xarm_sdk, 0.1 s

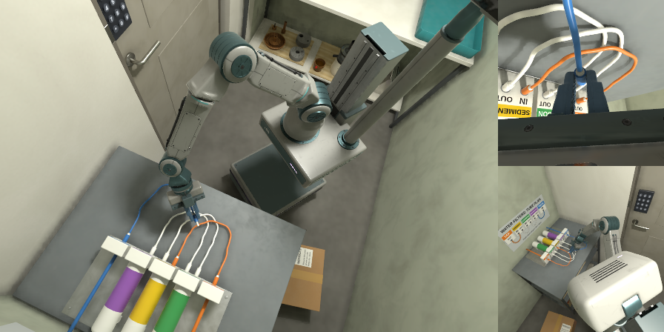R 595 108 76, 8 62 -78, -99 12 -1, 12. Base. Camera 598 305 1004, -27 -26 -93, -85 52 10
arm.set_servo_cartesian([595.4, 107.8, 75.8, -179.2, 38.9, -96.5])
arm.set_gripper_position(95)
base.move(0.0, 0.0, 0.0)

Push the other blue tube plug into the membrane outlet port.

arm.set_servo_cartesian([643.4, 93.8, 75.7, -178.6, 39.0, -109.6])
arm.set_gripper_position(0)
base.move(-0.2, 0.0, 0.0)
